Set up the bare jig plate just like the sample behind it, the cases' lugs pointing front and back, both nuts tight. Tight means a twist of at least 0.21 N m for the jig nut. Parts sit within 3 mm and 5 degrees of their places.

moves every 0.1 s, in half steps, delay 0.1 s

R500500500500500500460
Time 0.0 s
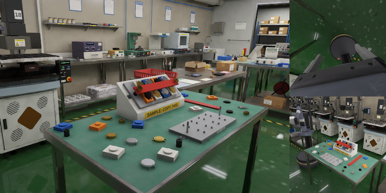C516 R413551330500600500496500400110e344441330

R499502514500496500460
R497506536500492500460
R498510567500486500467
R498514596500478500500
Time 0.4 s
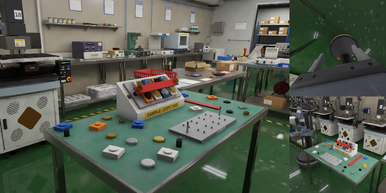C516 R413552336500600500500500400086e345441331

R497518615500474500500
R497520623502472500500
R498520621502472500500
R498520621502472500500
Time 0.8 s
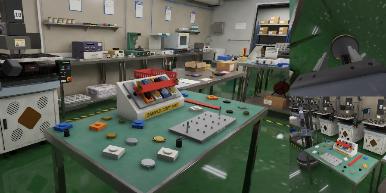C516 R412556361500600499519499402067e350442337

R497520623502472500500
R497520625502472500500
R497520623502472500500
R497522623502472499500
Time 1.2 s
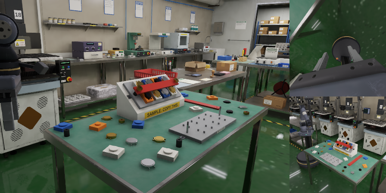C516 R411561391500600499542499409067e359447352

R497522623502472499500
R497522625502472500500
R499522625502472500500
R499524623502472500500
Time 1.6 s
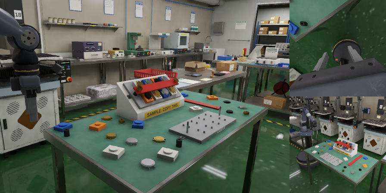C516 R410566415500600499557499418067e364453363

R498524621502472500500
R497524623502472500500
R498526621502472500500
R498528621502472500500
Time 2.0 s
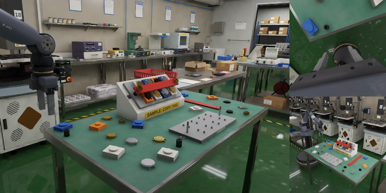C516 R409571442500600499573500432067e368465380

R498532619502472499500
R499536617502472499500
R499540598502476500500
R499540572502480500500
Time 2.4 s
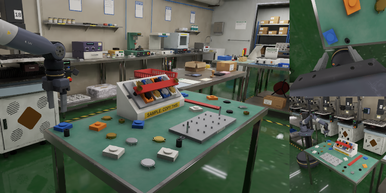C516 R409579467500600499586500448067e370483397

R498536541502488500500
R501530515
R502522500
R500510498500500498500
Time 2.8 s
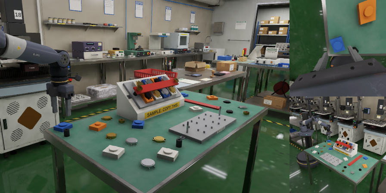C516 R408587475499600500589500455067e372497404

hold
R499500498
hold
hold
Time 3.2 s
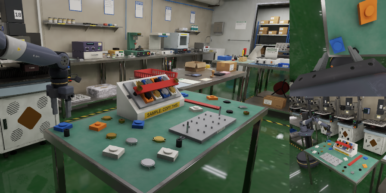C516 R408588475500600500589500455067e372497405

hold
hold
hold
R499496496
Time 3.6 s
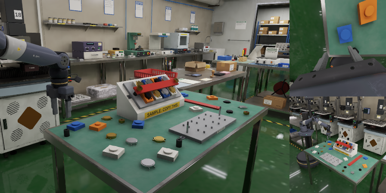C516 R408588475500600500589500455067e372497405

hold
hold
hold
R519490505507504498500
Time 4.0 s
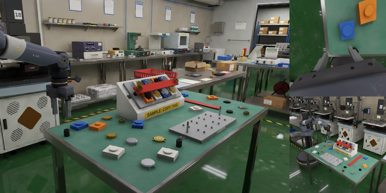C516 R408588474500600500589500455067e372497404

R545486511512508495500
R570494517517514490500
R576510518519514488500
R554524513514512491500
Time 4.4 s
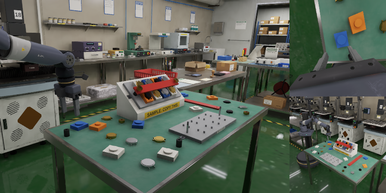C516 R419587478506599509586500448067e375498403

R525530506510508494500
R508524502
hold
R499500498
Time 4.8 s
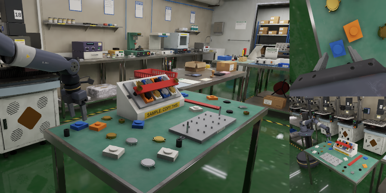C516 R425592479509599514583500444067e378503403

hold
hold
hold
R500518500
R501536502
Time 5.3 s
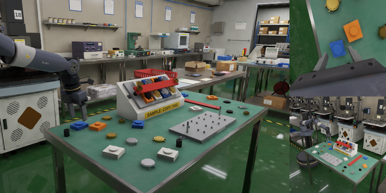C516 R425593479509599514583500444067e378503403

R500544500
R499538498
R499524498
hold
